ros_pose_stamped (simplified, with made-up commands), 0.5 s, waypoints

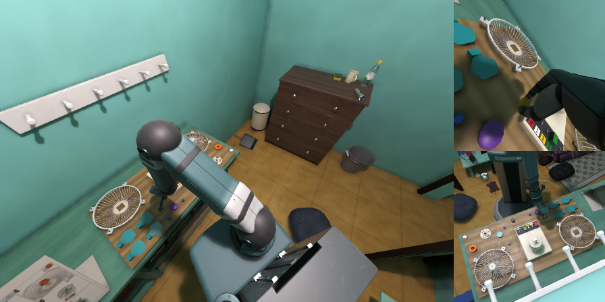R 488 245 862, 5 -6 -100, 83 56 0, 9, tips 15 29 124, 15 62 125, 6 44 65. Base. Camera 5 131 1666, 54 -35 -77, -54 -84 0
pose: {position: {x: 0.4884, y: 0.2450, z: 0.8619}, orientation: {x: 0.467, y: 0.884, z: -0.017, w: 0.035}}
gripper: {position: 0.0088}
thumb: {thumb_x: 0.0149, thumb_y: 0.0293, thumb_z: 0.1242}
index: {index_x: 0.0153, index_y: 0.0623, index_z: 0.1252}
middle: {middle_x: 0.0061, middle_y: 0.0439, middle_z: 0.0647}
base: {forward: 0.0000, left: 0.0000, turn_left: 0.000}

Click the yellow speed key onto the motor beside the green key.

pose: {position: {x: 0.5524, y: 0.1551, z: 0.8566}, orientation: {x: 0.558, y: 0.829, z: -0.020, w: 0.031}}
gripper: {position: 0.0000}
thumb: {thumb_x: 0.0169, thumb_y: 0.0497, thumb_z: 0.1177}
index: {index_x: 0.0182, index_y: 0.0441, index_z: 0.1181}
middle: {middle_x: 0.0061, middle_y: 0.0439, middle_z: 0.0627}
